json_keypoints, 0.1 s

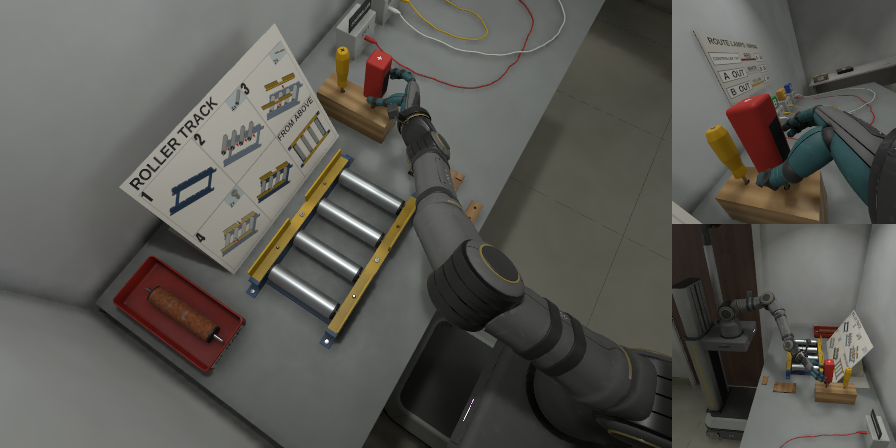R 626 -351 156, 90 -13 -41, -10 -99 11, 66, tips 12 0 104, 17 79 105, 3 79 106. Base. Camera 404 176 813, 19 -30 -94, -84 -54 0
{"arm": {"points": [517.5, -334.8, 204.8, 630.0, -307.9, 151.1, 621.7, -393.3, 160.2], "thumb": [12.4, 0.2, 104.4], "index": [17.4, 78.8, 105.4], "middle": [2.9, 79.3, 105.5]}, "base": [0.0, 0.0, 0.000]}

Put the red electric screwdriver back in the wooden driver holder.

{"arm": {"points": [473.1, -335.7, 215.4, 585.6, -308.8, 161.7, 577.3, -394.0, 170.9], "thumb": [12.4, 0.3, 104.4], "index": [17.4, 79.6, 105.6], "middle": [3.0, 79.2, 105.5]}, "base": [-0.1, 0.0, 0.000]}
